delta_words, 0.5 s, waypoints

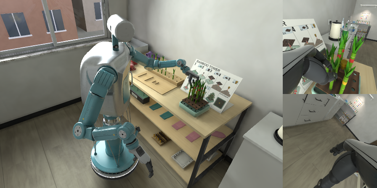R 26 822 523, 0 100 -1, 72 0 -69, 96, tips 15 -12 123, 21 106 124, 4 106 125. L 420 717 1137, -8 70 -71, -99 3 14, 1, tips 15 -35 124, 16 -57 125, 7 -45 63. Base. Camera 879, 1 57 82, 100 -2 0

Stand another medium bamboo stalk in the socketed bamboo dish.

Rt500500500i500500500 L down 7 tipaway 0 close 1t501490497i501510497m500500500
